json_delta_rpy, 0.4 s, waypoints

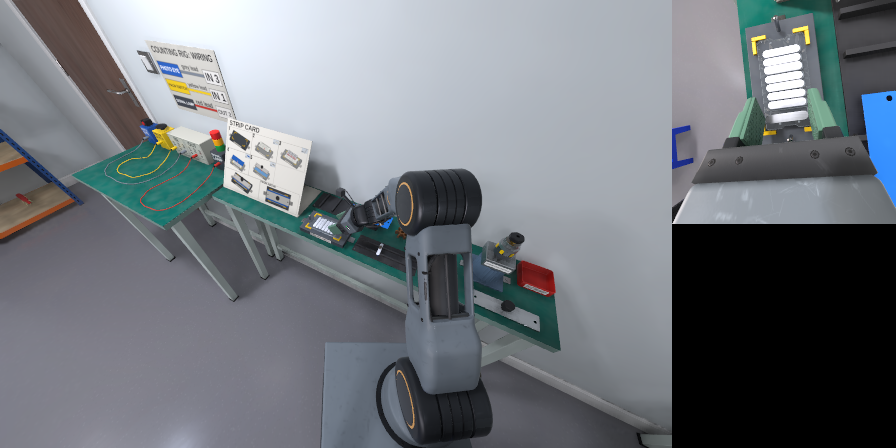R 566 167 61, 33 64 -69, 89 -46 0, 54. Base. Camera 19 167 667, 67 1 -74, 1 -100 0

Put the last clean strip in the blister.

{"arm": {"position": {"x": 4.3, "y": 5.5, "z": -12.6}, "rotation": {"roll": -0.1, "pitch": -0.5, "yaw": -0.5}, "grip": 0.56}}
